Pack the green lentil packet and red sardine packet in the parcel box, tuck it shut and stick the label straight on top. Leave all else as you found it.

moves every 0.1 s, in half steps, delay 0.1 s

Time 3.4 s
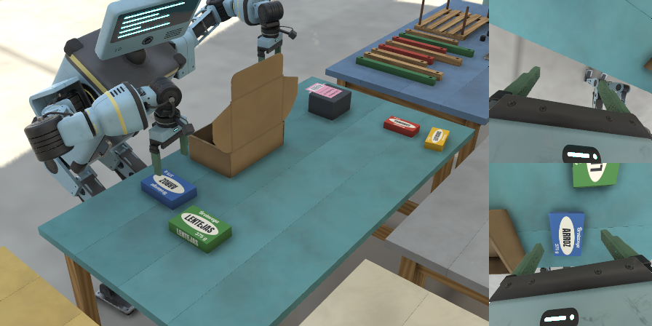C533 R451716581501600500449500414110e381675552 L523713744501600500449501414110e477674804

R529522425502510501500
R536524412500512500500
R538526409500514500500
R537526408500514500500e524510502
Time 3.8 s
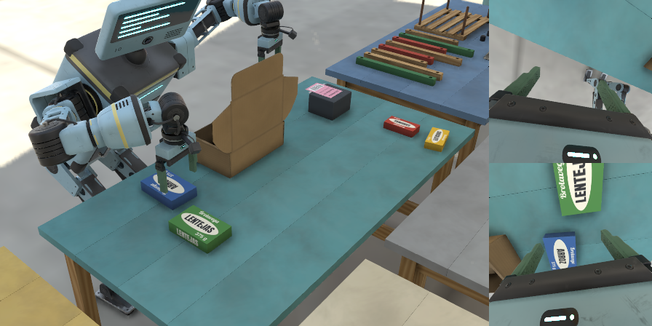C533 R458720564500600500442500419110e382679551 L523713744501600500449501414110e477674804

R532522419498512499500e523504504
R527516437498510499500e525502505
R514508467
hold
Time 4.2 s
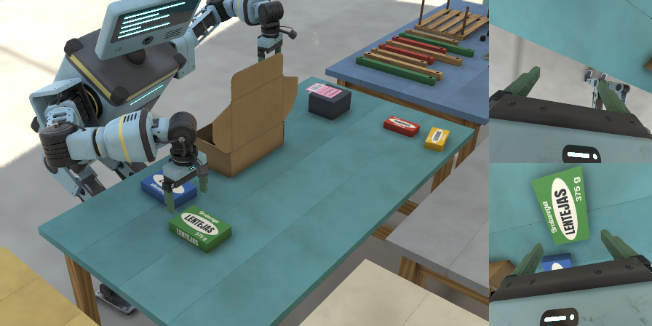C533 R464725548499600501435500424110e388680552 L523713744501600500449501414110e477674804

hold
hold
R514514492
R526530483
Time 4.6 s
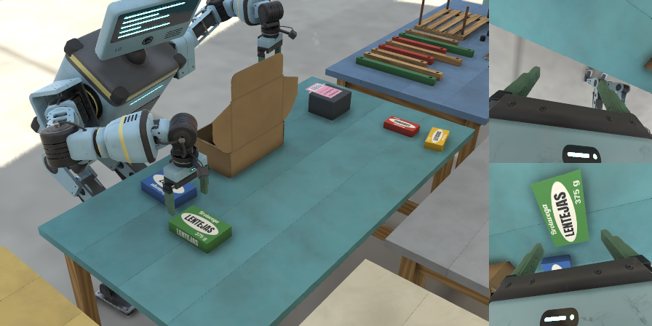C533 R464725548500600500435500424110e388681552 L523713744501600500449501414110e477674804

R533542479
R531546483
R520544489
R510542494
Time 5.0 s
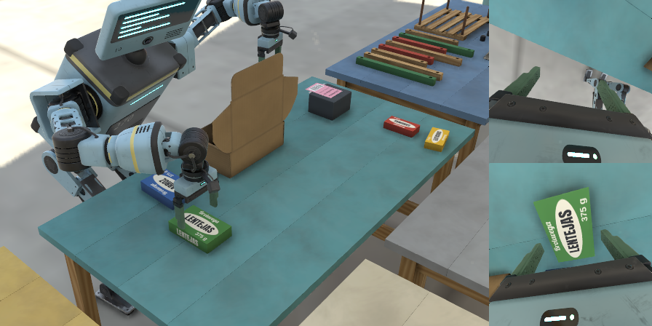C533 R471735544499600500435500424110e395685553 L523713744501600500449501414110e477674804

R504542498
R501540498
R500536500
R500528500e498504499
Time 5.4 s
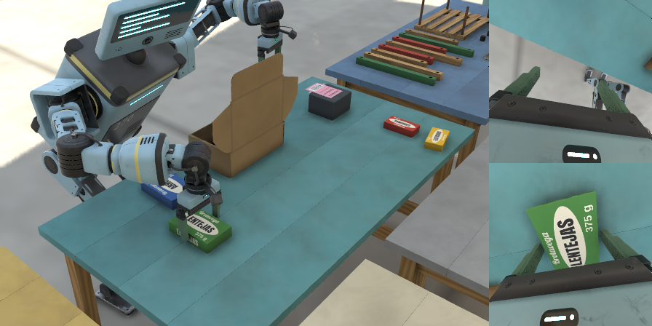C533 R472743543500600500435500424110e395688553 L523713744501600500449501414110e477674804

R500516500
hold
hold
hold
R498498499500500500460
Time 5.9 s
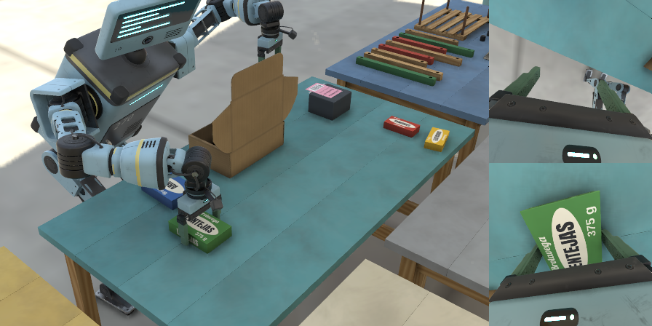C533 R472746543500600500435500424110e395689553 L523713744501600500449501414110e477674804

R498498499500500500460
R500500500500500500460
R500500500500500500490
R500484500500500500490
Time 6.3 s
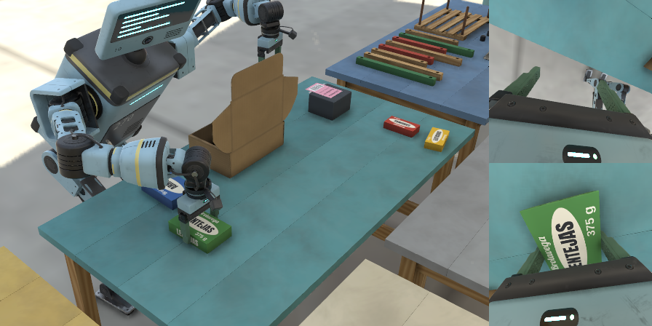C533 R471746543500600500435500424095e395689553 L523713744501600500449501414110e477674804

R499456502500500500490
R497426510501496498500
R490408522500492500500
R481404537500488500500
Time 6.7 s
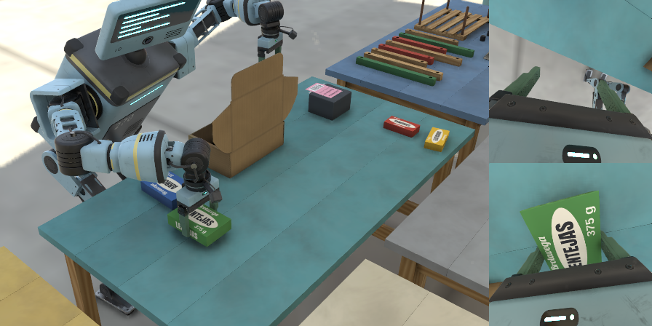C533 R471738544500600500436500423095e395686553 L523713744501600500449501414110e477674804

R472412553500484500500e474460501
R468428560500482500500e474462501
R470444557499484502500
R479464541502488501500
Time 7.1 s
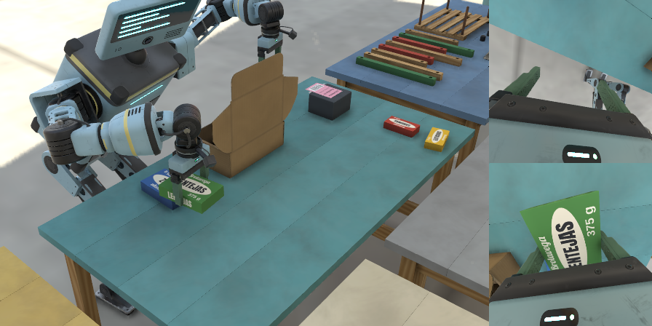C533 R466720554500600500445500416095e390678553 L523713744501600500449501414110e477674804

R491484520502494501500
hold
hold
hold
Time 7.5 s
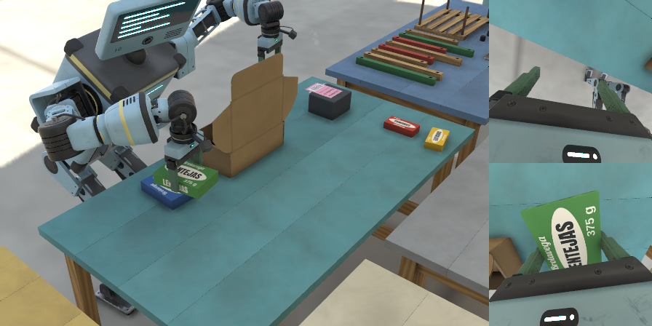C533 R463715559500600500450500414095e388676553 L523713744501600500449501414110e477674804

hold
L501500503
L503500506500498500500
L507500511498496499500
R499496502 L511500513497494498500e494506506
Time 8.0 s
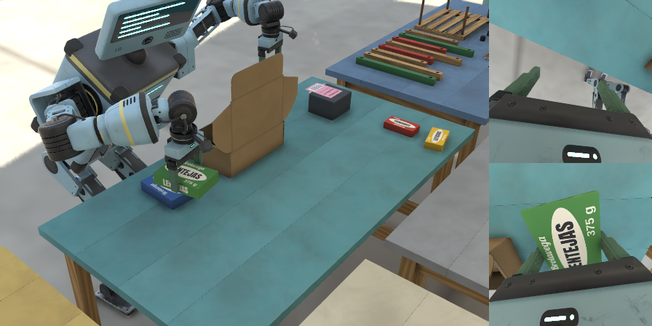C533 R463715559500600500450500414095e388676553 L524713745501600500450501413110e477674804

L512500516497492498500e494506506
L513500521497492501500e493508508
L516502525496490500500e492512509
L519502527496490500500e491514511
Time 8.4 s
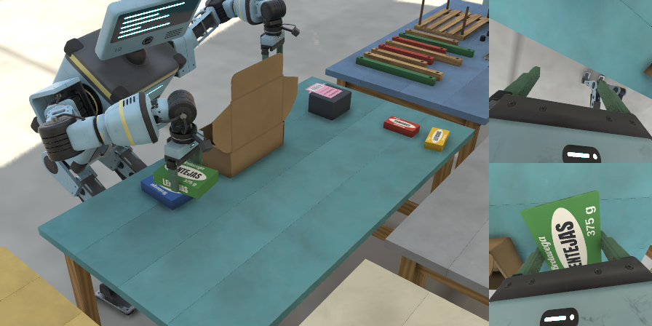C533 R463715560500600500450500414095e388676553 L527713749501600497455498411110e475676806

L520502530496490500500e495516509
L521506533496488500500e494520510
L522508534494486499500e494524510
L522510534493486500500
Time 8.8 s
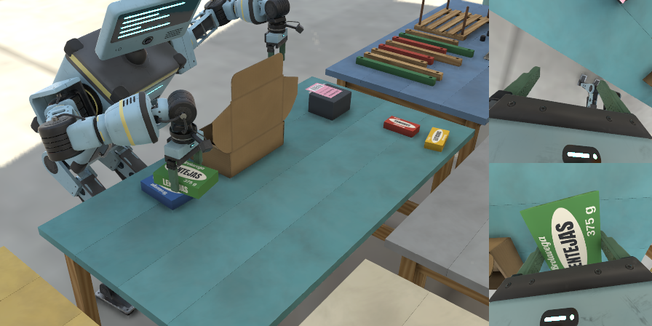C533 R463715560500600500450500414095e388676553 L531714756502600493463494407110e474680808

L522512534495488501500
L524516535495488501500e499524506
L524518535495486501500e501530505
R500498500 L524520530495488501500e506528501
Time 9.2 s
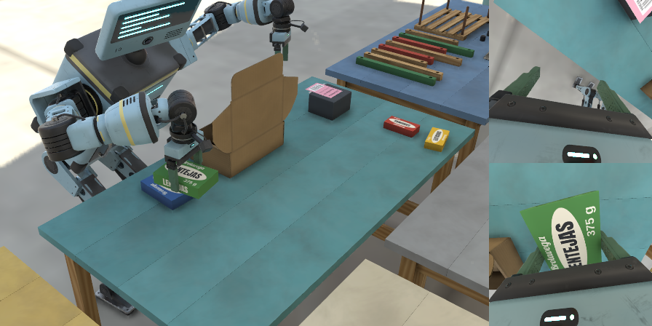C533 R463715560500600500450500414095e388676553 L537718764502599487474488404110e473687810

L525522528496488502500e507528500
L525524526495490504500e511530497
L525522521495490504500e515528495
L527524518496490502500e517524494
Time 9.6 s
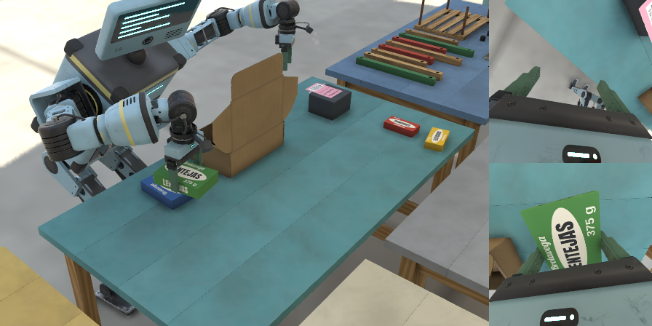C533 R463715559500600500450500414095e388676553 L542722769501599484481484403110e475692809

L526524515498492503500
L526520510498494503500
Re499498502 L527518509498494503500e521516484
Re499498502 L527516506501494503500e521510484
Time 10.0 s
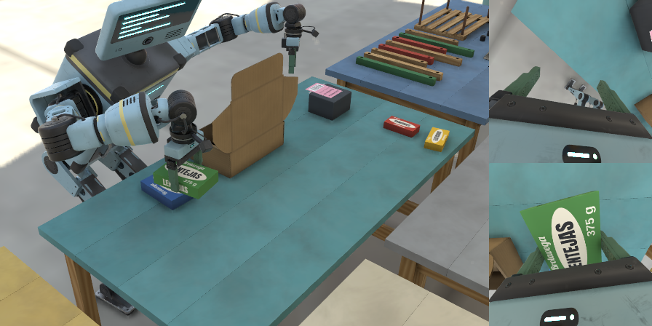C533 R463715559500600500450500414095e388676553 L547727772499598481487481403110e479698807

Re499498502 L528512504503496502500e522506482
L529510503503496502500e524504482
L527504502503496502500e524500482
L524502502506496501500e523496483
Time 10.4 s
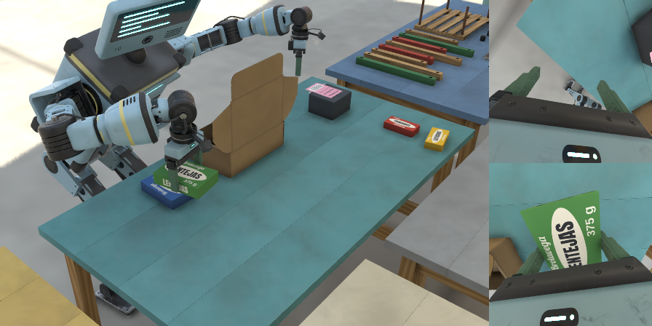C533 R463715559500600500450500414095e388676553 L553729774497598483492482402110e484699803

L524496502506498501500e520494481
L526492503507498500500e520490481
L523490504507496500500e520488481
L519486506507496500500e519486483
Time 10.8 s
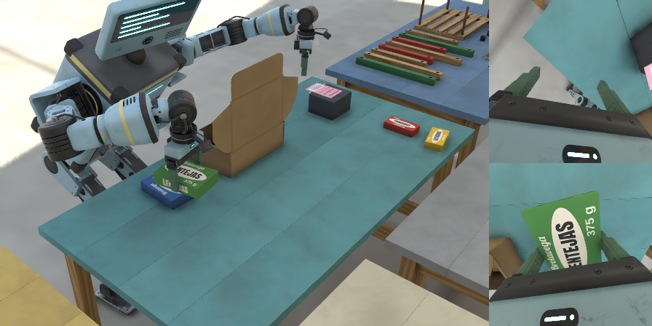C533 R463715559500600500450500414095e388676553 L559729774497599487494487401110e489698799

L518484508507496500500e515484486
L518482508508498498500e515484486
L516480509508498498500e511484488
Re499496502 L514480508508496498500e509482489
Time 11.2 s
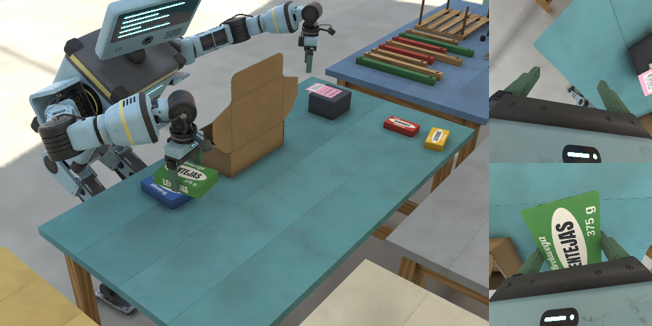C533 R463715559500600500450500414095e388676553 L563724776498600493496493400110e493694794

L511480509506496497500e505484491
L510480510505496499500e503488490
L508482509505496499500e506482490
L507486508505498499500
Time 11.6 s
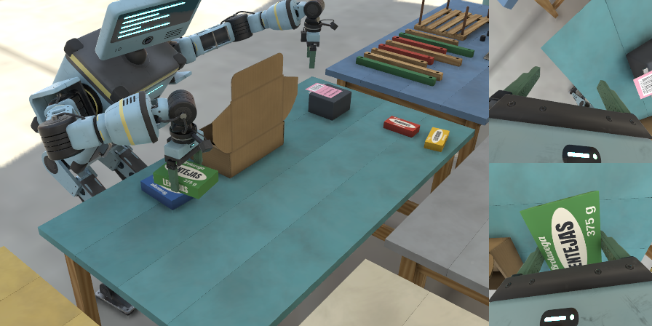C533 R463715559500600500450500414095e388676553 L565721778499600497499497400110e494691793

L505486507504498498500
L503490506503498499500
L502492504
hold
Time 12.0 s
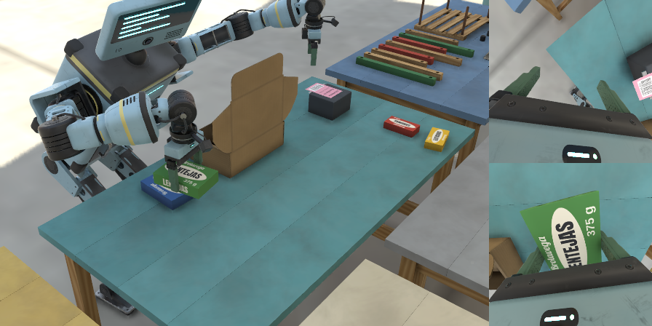C533 R463715559500600500450500414095e388676553 L566718779500600500501500400110e495689791

hold
L499500502
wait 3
B500503496
B499507491
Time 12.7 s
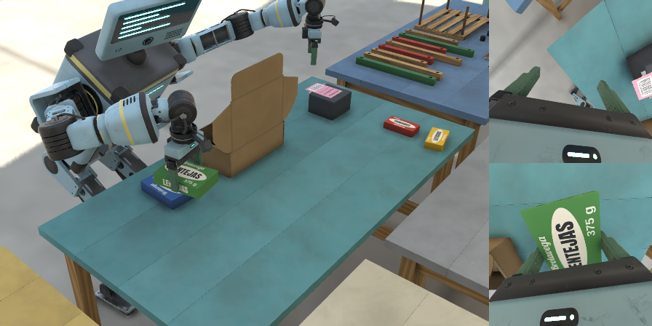C533 R463715559500600500450500414095e388676553 L566718779500600500501500400110e495689791

B499511486
B500515481
B500519476
B500522471
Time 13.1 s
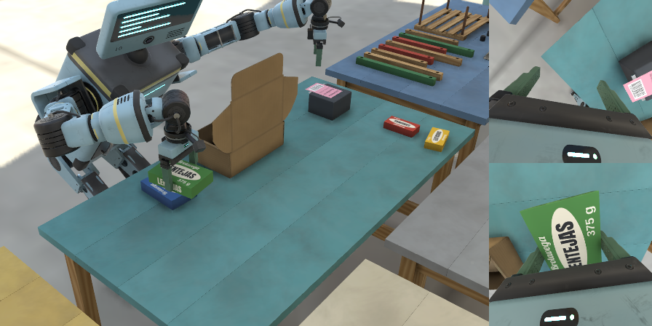C533 R459715560500600500445500416095e384676557 L572718775500600500496500400110e501689790

B499525467
B499528464
B500531461
B500533457
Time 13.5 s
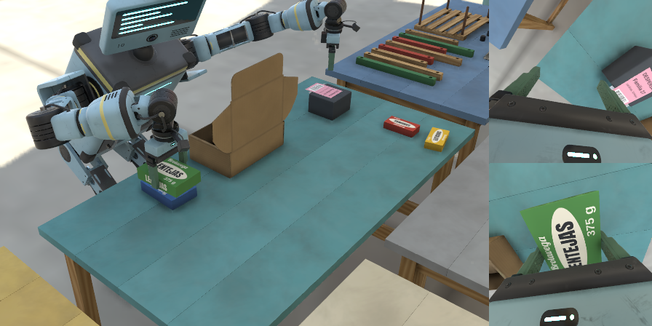C533 R450715563500600500437500422095e376676566 L585718764500600500485500401110e515689787

B500535455
B500536453
B500537452
B500538451
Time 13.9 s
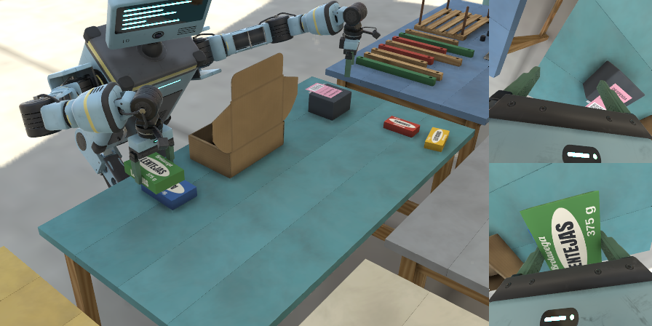C533 R439715567500600500427500432095e367676581 L601718748500600500472500404110e534689781

B500538451
B500538451
B500537452
B500536453
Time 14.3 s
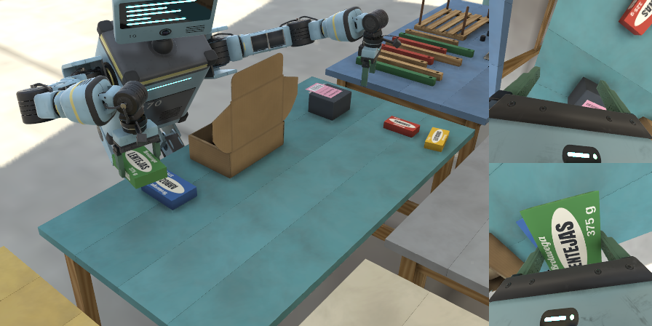C533 R428715574500600500418500443095e358676598 L615718728499600500458500409110e553689771

B500535455
B500533458
B499530460
B499528463
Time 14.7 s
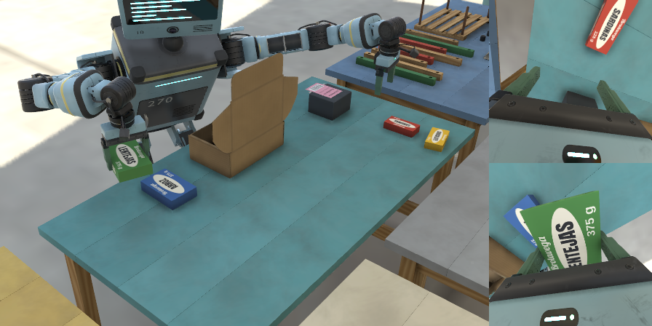C533 R418715582500600500410500456095e352676618 L626718707499600500445500417110e573689756

B500525468
B500522472
B500518476
B499514481
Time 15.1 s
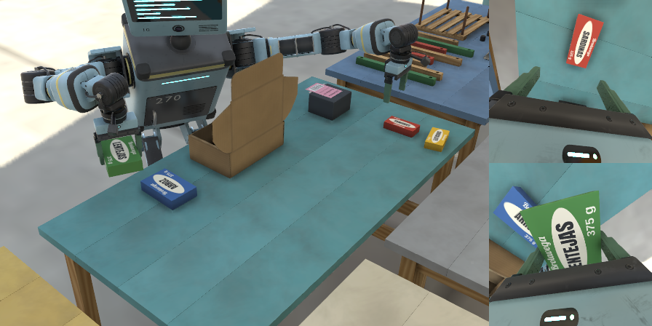C533 R413715587500600500407500464095e351676627 L631718694499600500438500421110e581689749

B499511486
B500507491
hold
hold
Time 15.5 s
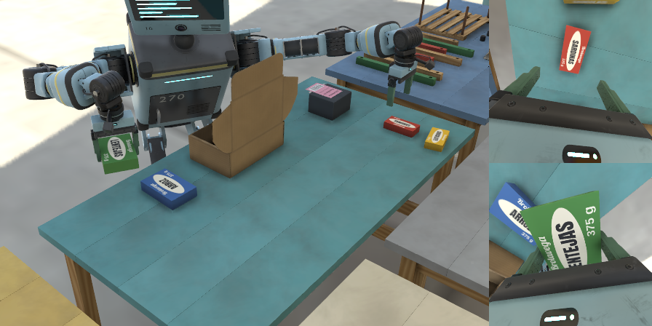C533 R411715589500600500405500467095e350676633 L632718689499600500435500424110e586689744

hold
hold
hold
hold
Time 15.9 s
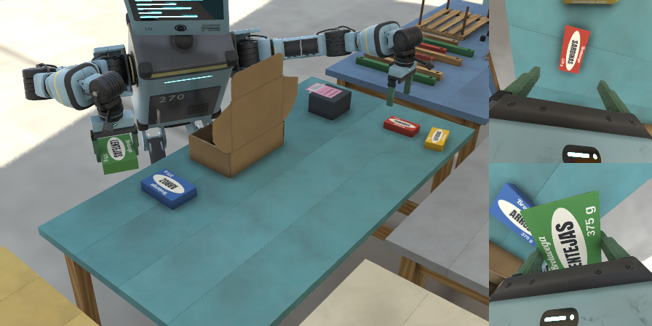C533 R411715589500600500405500467095e350676633 L632718689500600500435500424110e586689744

hold
L507520495500500500478
L518542489
L522558485500498500500
L522562482
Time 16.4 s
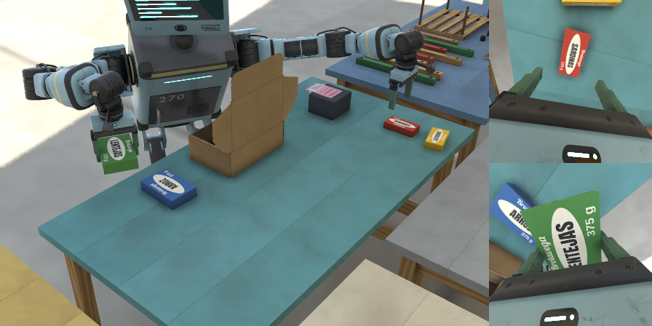C533 R411715589500600500405500467095e350676633 L634722688499600500435500424095e586690743

L516560488
L510554494
L505548499
L500544500
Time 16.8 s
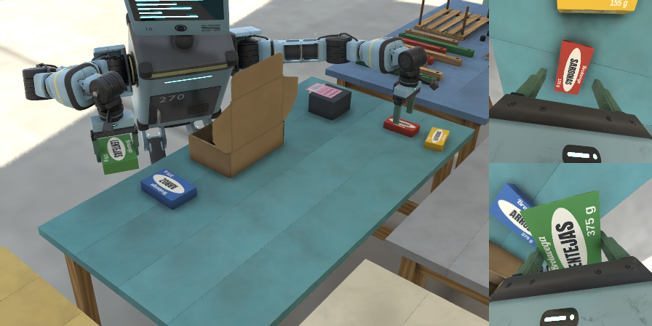C533 R411715589500600500405500467095e350676633 L638735685499600500436500423088e586694740

L500538500
L500530500
L500516500
hold
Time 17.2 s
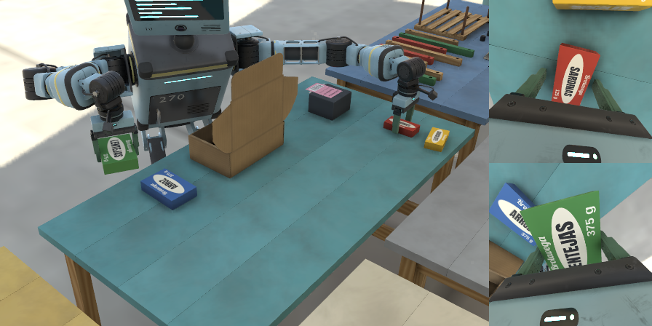C533 R411715589500600500405500467095e350676633 L638744685500600500436500423088e586696741

hold
L500500500501500498460
L500500500501500498460
L500500500500500500460
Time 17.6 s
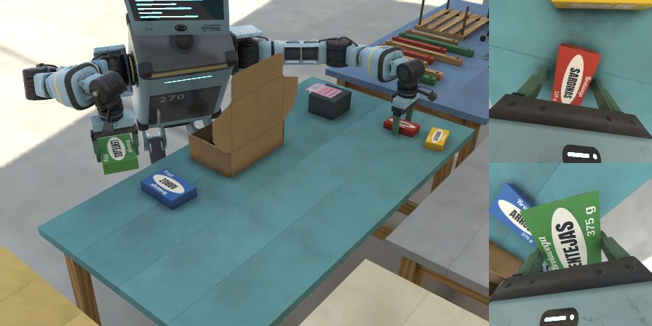C533 R411715589500600500405500467095e350676633 L638744685500600500436500423078e586697741

L499500502500498500460
L499500502500498500460
L502500501500500500490
L502496501500502500490
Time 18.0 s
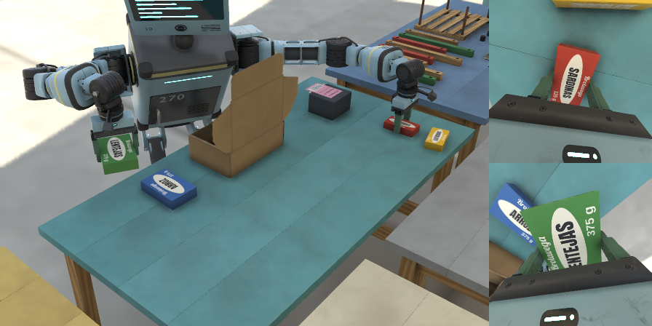C533 R411715589500600500405500467095e350676633 L638744685500600500437500423058e586697741

L498470499500500500490
L495440497500500500500
Re499498502 L481424489500506500500e498470492
L463422476500510500500
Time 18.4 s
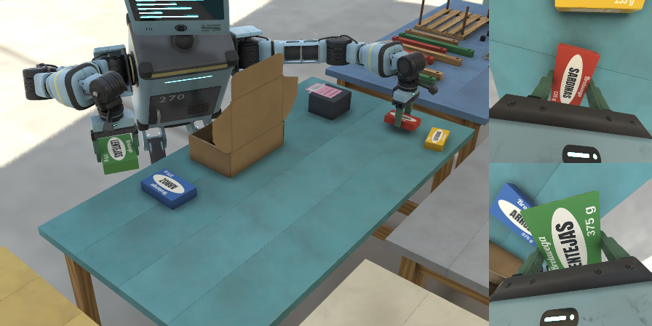C533 R411715589500600500405500467095e350676633 L637736684500600500436500423058e586695741

L439434462500516500500
L418452451500524500500
L405464441499528502500
L396470436501530503500
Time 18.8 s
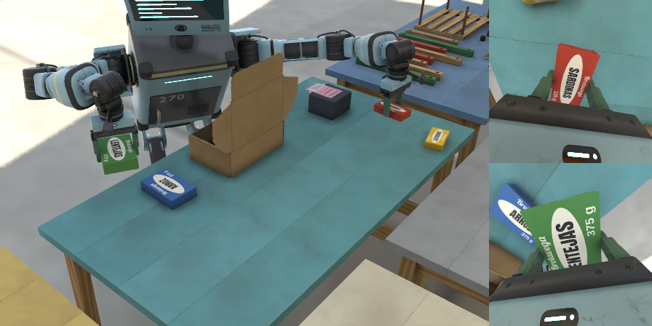C533 R411715589500600500405500467095e350676633 L622723675501600500425501434058e586690739

L394474435502530501500e492486470
L394474435500530500500e490478465
L395474438499530502500
L400476441499528502500
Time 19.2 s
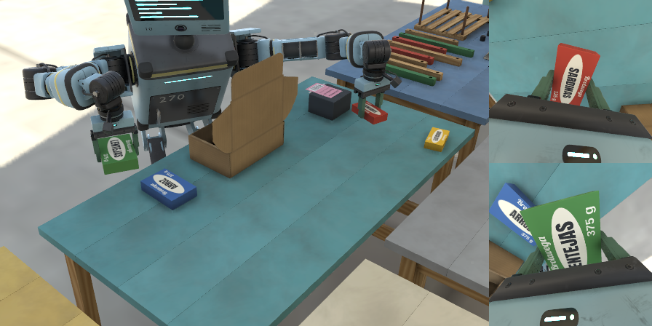C533 R411715589500600500405500467095e350676633 L600717660501600500412501452058e584687733

L418482451499522502500
L437484461499518502500
L464490479
L488496493500504500500
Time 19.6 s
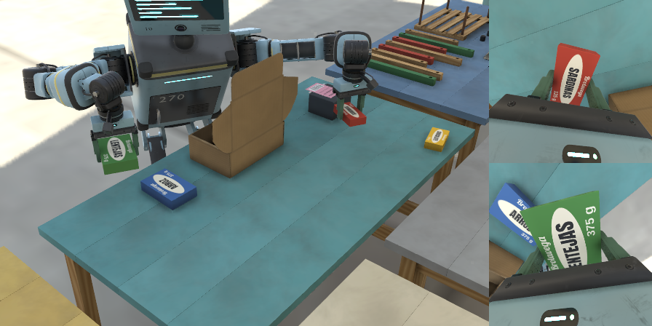C533 R411715589500600500405500467095e350676633 L584713650500600500406500467058e582685723

hold
hold
hold
B499497504
B497493510
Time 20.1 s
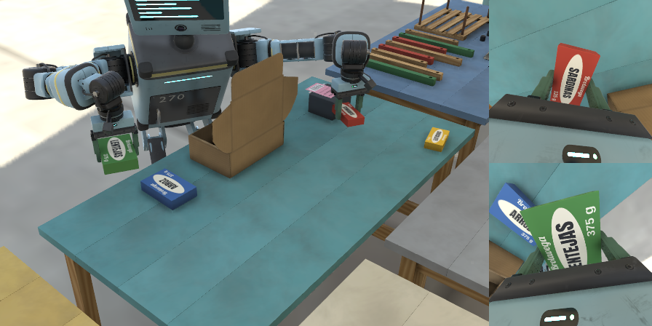C533 R411715589500600500406500467095e350676633 L583713650500600500405500467058e581685722

L499498502 B494487517
B492482524
B490478530
B488474536
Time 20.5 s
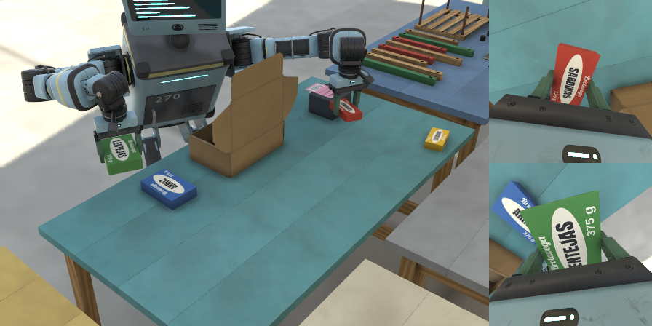C533 R414715588500600500408500462095e350676630 L582713659500600500408500462058e577685730

B487470541
B486467545
B485465547
B485463549
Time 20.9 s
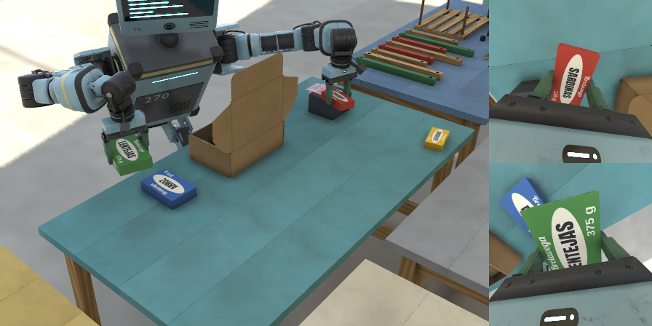C533 R420715587500600500414500449095e352676618 L576714682500600500414500449058e560685753

B485463551
B485463551
B485464549
B485465547
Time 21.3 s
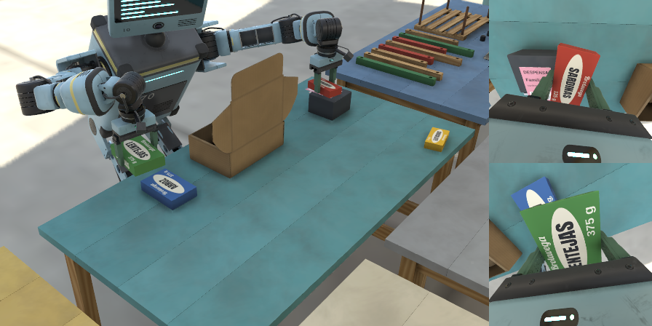C533 R427715587500600500423500436095e355676607 L567713705500600500423500436058e540685772

B486468544
B488471540
B489475535
B491479529
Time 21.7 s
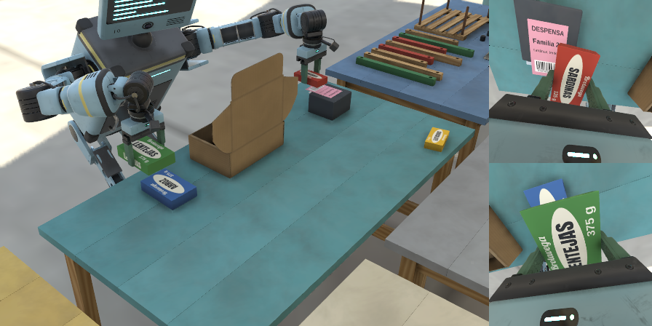C533 R433715588500600500431500428095e358676601 L558713721501600500431500428058e526685783

B492483523
B494488516
B497493509
hold
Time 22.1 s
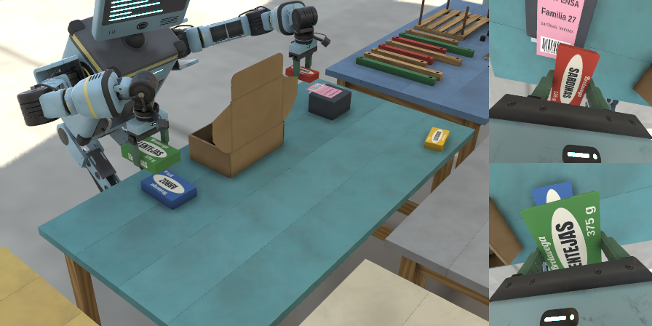C533 R435715589500600500435500424095e360676596 L552713729501600500435500424058e515685790

hold
hold
hold
hold
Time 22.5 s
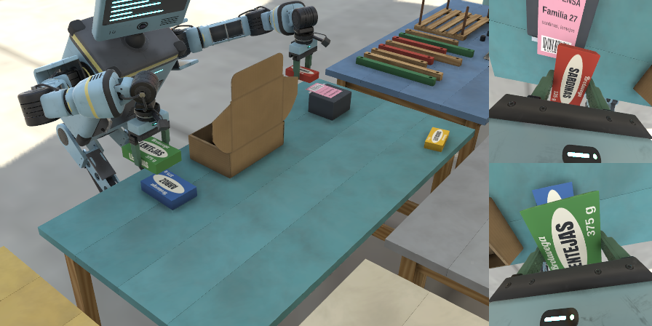C533 R436715589500600500436500424095e361676596 L552714729500600500435500424058e514685791

hold
hold
R522498522
R547498543
R566500561
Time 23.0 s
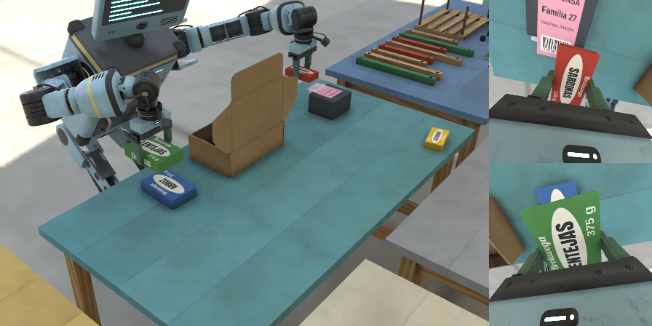C533 R439715592500600500436500424095e362676596 L552713729500600500435500424058e514685791

R577502572e572488518
R584502578e582486526
R590500584e589486535
R590500584e592490541
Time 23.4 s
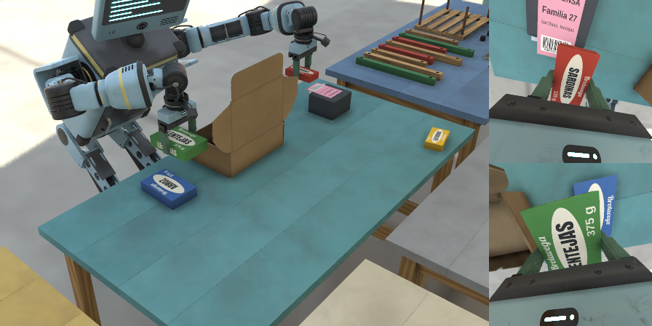C533 R456716608500600500435500424095e378673600 L552714729500600500435500424058e514685791

R588500583e590492547
R588502583500502500500e591498554
R586504579e587498561
R578516570e573506558
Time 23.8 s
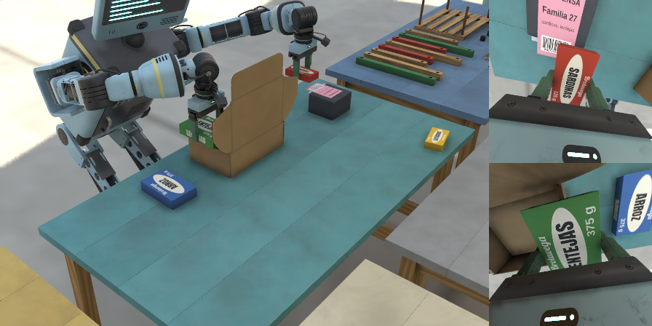C533 R475717626499600500435500424095e398672611 L552713729500600500435500424058e514685791

R564530557e562516549
R543550538e541528528
R525564521e520532509
R509572508e507534495
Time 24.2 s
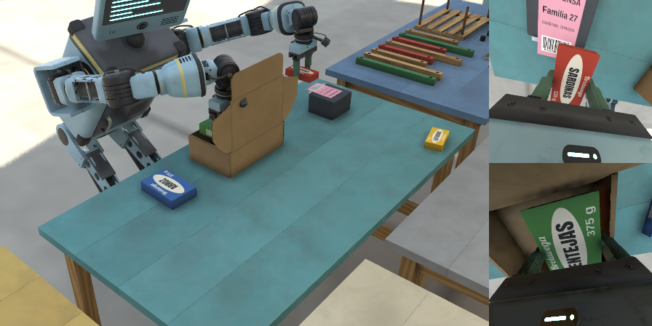C533 R488728638499600500435500424095e413677622 L552714729500600500435500424058e514685791

R502570501e502534489
R499560497e499528490
R499548497e501524494
R500534500e502518497
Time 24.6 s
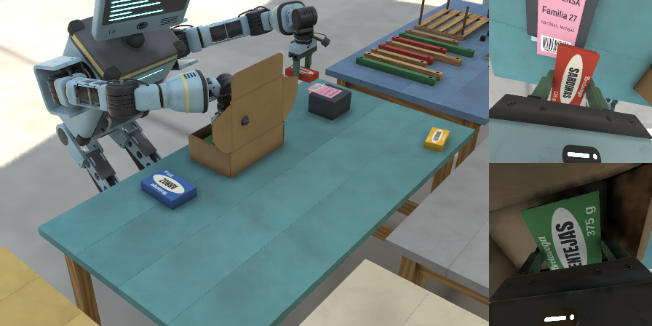C533 R488740638500600500435500424095e413683620 L552714729500600500435500424058e514685791

R499524502e499510497
R499512502
hold
hold
